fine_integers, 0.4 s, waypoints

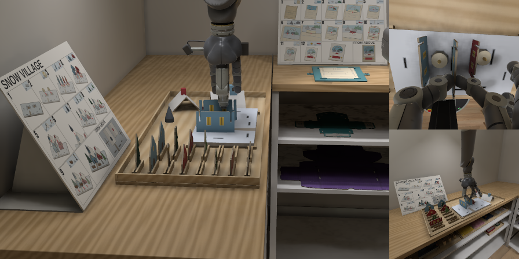R 563 -57 95, -1 -8 -100, -5 -100 8, 0, tips 0 -10 175, 30 95 176, 0 9 177, -30 99 175. Base. Camera 525 1552 531, 7 -95 -31, -100 -7 -2
56281,-5708,9536,30593,-832,-121,0,0,-1032,17455,3034,9506,17622,0,874,17711,-3034,9929,17490,0,0,0

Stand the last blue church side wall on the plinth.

56360,-5719,9248,30642,-852,180,0,0,1588,15983,3034,9497,17629,0,-3210,15008,-3034,9905,17503,3,1,1
